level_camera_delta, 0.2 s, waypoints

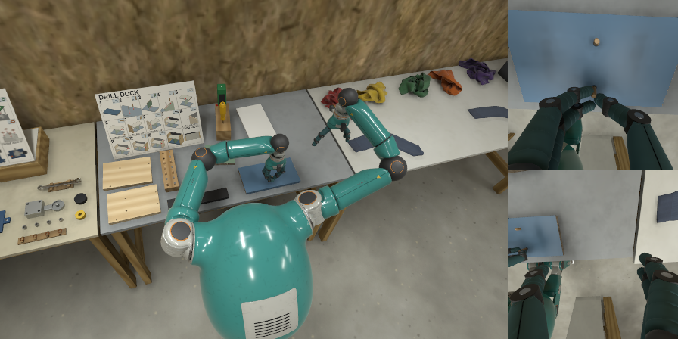R 394 1021 906, -1 100 0, 96 1 28, 126, tips 0 -75 145, 12 74 147, -12 74 147. L 161 1184 815, 0 100 0, 96 0 28, 0, tips 0 10 145, 12 -8 147, -12 -4 145. Base. Camera 1235, 5 81 58, 100 -7 0

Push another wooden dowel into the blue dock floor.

R500500500 L499506499t500496498i500505498m500500500
